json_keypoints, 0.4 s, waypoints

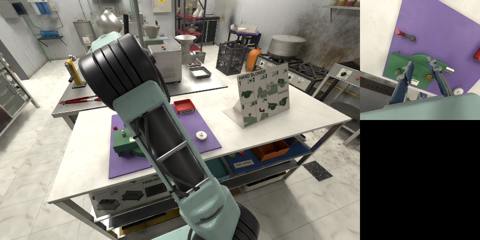R 580 153 154, 1 0 -100, 62 -78 0, 42. Base. Camera 0 109 589, 71 -24 -66, -31 -95 0
{"arm": {"points": [579.0, 152.6, 273.7, 560.9, 177.4, 153.7, 599.5, 129.0, 153.8]}, "base": [0.0, 0.0, 0.000]}

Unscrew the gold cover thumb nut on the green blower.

{"arm": {"points": [525.6, 92.3, 269.7, 520.6, 123.2, 149.8, 531.5, 62.3, 149.6]}, "base": [-0.2, 0.2, 0.000]}
